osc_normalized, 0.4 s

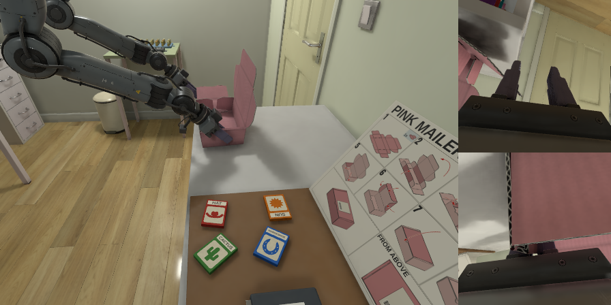R 395 -115 36, 67 6 -74, 0 100 9, 13. L 311 252 61, 70 -6 -71, -1 100 -9, 44. Base. Camera 269 -838 495, 15 80 -58, 98 -18 0

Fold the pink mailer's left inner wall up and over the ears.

[-0.004, 0.019, -0.006, -0.152, 0.001, 0.000, 0.81, 0.002, -0.323, 0.283, -0.333, 0.033, -0.009, -0.14, 0.000, 0.000, 0.000]
